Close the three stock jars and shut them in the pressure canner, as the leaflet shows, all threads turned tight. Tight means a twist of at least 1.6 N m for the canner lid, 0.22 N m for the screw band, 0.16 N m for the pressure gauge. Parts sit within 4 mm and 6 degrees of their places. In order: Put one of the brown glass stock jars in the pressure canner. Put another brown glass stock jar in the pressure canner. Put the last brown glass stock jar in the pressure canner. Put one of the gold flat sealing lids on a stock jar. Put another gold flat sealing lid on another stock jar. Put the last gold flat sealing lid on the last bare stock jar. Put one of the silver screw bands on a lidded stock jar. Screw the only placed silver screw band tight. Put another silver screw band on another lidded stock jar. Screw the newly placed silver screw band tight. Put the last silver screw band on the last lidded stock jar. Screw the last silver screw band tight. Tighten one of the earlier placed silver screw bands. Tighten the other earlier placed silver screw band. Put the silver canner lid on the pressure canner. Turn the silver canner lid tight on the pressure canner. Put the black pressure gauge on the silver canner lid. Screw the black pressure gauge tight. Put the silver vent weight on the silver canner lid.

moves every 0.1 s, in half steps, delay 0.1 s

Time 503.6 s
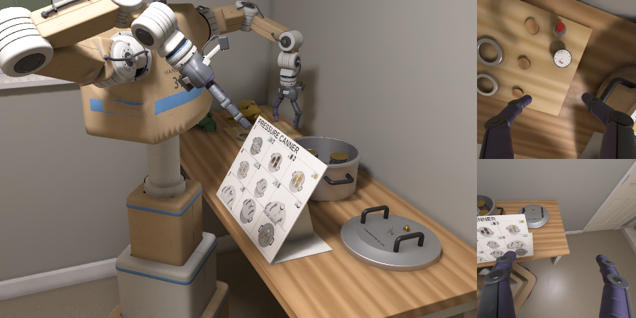C524 R500583494567574505518491402126t500426646i500574647e406543467 L546665715500600500573500431081t500549646i500452647e501570733

L466532608502450501500
L466534608501450498500e478502509
L467536606501450498500e491498505
L469536596503456499500e510502498
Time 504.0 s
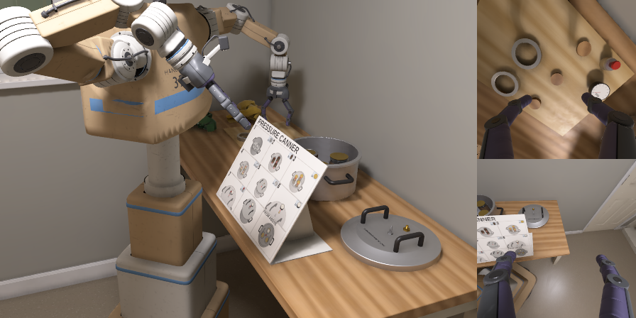C524 R500582494567574505518491402126t500426646i500574647e406542467 L539673739500600499593500463081t500549646i500452647e496571734

L471538588503460499500
L479534567501468498500
L485528544501480498500
L490516520503490499500e512512493
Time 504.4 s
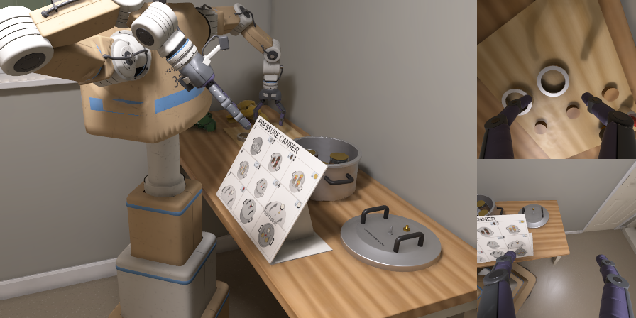C524 R501583494567574505518491402126t500426646i500574647e406542467 L534681757500600499600500490081t500549646i500452647e501573732

Le498508499
hold
L498496499
hold
